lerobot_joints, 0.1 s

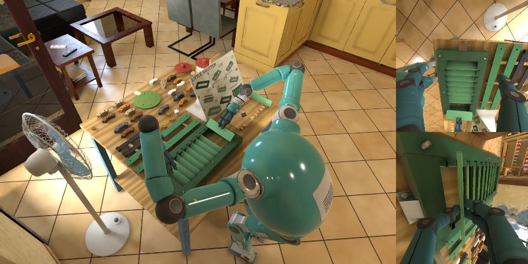R joints 136 107 -110 140 127 -32 -45, 389 -133 97, 14 74 -65, 6 65 76, 2, tips 0 -10 145, 12 9 146, -12 9 147. L joints 151 96 -90 104 -58 105 37, 437 315 244, -2 -10 -99, 99 -11 -1, 126, tips 0 75 145, 12 -74 147, -12 -74 147. Torso joints 336. Base. Camera -60 744 1122, 39 -55 -74, -82 -57 0
{"right_j1.pos": 136.4, "right_j2.pos": 106.5, "right_j3.pos": -110.1, "right_j4.pos": 139.7, "right_j5.pos": 127.3, "right_j6.pos": -31.9, "right_j7.pos": -45.4, "right_grip.pos": 1, "right_thumb_x.pos": 0.0, "right_thumb_y.pos": -10.0, "right_thumb_z.pos": 144.8, "right_index_x.pos": 11.5, "right_index_y.pos": 8.8, "right_index_z.pos": 146.2, "right_middle_x.pos": -11.5, "right_middle_y.pos": 8.6, "right_middle_z.pos": 146.7, "left_j1.pos": 150.6, "left_j2.pos": 96.1, "left_j3.pos": -89.8, "left_j4.pos": 103.9, "left_j5.pos": -58.0, "left_j6.pos": 105.5, "left_j7.pos": 37.5, "left_grip.pos": 100, "left_thumb_x.pos": 0.0, "left_thumb_y.pos": 75.1, "left_thumb_z.pos": 145.4, "left_index_x.pos": 11.5, "left_index_y.pos": -74.0, "left_index_z.pos": 146.6, "left_middle_x.pos": -11.5, "left_middle_y.pos": -74.0, "left_middle_z.pos": 146.6, "t1.pos": 336.4, "forward.pos": 0.0, "left.pos": 0.0, "turn_left.pos": 0.0}

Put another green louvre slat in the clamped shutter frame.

{"right_j1.pos": 136.2, "right_j2.pos": 106.2, "right_j3.pos": -110.3, "right_j4.pos": 140.2, "right_j5.pos": 124.9, "right_j6.pos": -31.0, "right_j7.pos": -43.2, "right_grip.pos": 0, "right_thumb_x.pos": 0.0, "right_thumb_y.pos": 15.0, "right_thumb_z.pos": 130.4, "right_index_x.pos": 11.5, "right_index_y.pos": -11.1, "right_index_z.pos": 136.6, "right_middle_x.pos": -11.5, "right_middle_y.pos": -12.5, "right_middle_z.pos": 135.5, "left_j1.pos": 150.6, "left_j2.pos": 96.1, "left_j3.pos": -89.8, "left_j4.pos": 103.9, "left_j5.pos": -58.0, "left_j6.pos": 105.5, "left_j7.pos": 37.5, "left_grip.pos": 100, "left_thumb_x.pos": 0.0, "left_thumb_y.pos": 75.1, "left_thumb_z.pos": 145.4, "left_index_x.pos": 11.5, "left_index_y.pos": -74.0, "left_index_z.pos": 146.6, "left_middle_x.pos": -11.5, "left_middle_y.pos": -74.0, "left_middle_z.pos": 146.6, "t1.pos": 336.4, "forward.pos": 0.1, "left.pos": 0.0, "turn_left.pos": 0.0}
